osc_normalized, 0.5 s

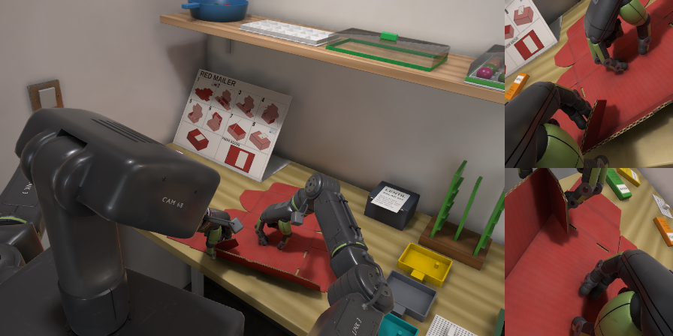R 594 -14 17, 1 -1 -100, 8 100 -1, 27, tips 16 27 123, 23 68 124, 6 71 124, -10 40 64, -21 39 58. L 477 89 52, 6 -1 -100, -100 -2 -6, 42, tips 15 -19 124, 23 -77 125, 6 -75 125, -10 -40 66, -21 -39 60. Base. Camera -199 -249 715, 81 31 -50, 39 -92 6

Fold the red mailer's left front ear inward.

[-0.001, -0.002, 0.000, 0.000, 0.000, 0.000, -0.09, -0.002, -0.021, 0.000, 0.003, 0.032, 0.006, 0.000, 0.008, 0.004, 0.000, -0.001, 0.008, -0.002, -0.003, 0.009, 0.025, -0.025, 0.000, 0.009, 0.005, -0.012, 0.34, 0.001, -0.036, 0.000, 0.000, 0.000, 0.000, 0.000, 0.039, 0.000, 0.000, 0.000, 0.000, 0.000, 0.000, 0.000, 0.000, 0.000, -0.001]
